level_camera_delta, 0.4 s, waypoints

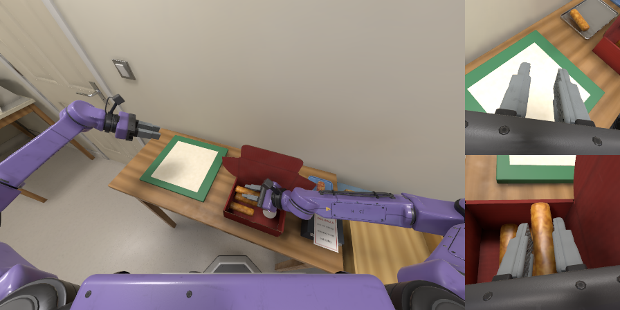R 60 566 264, -71 55 43, 33 -27 90, 27. L -295 416 441, 77 57 28, 34 -1 -94, 30. Base. Head 0 52. Camera 665, 0 78 62, 100 0 0

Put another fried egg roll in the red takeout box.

R500542499501499500499 L500500500 B500500500
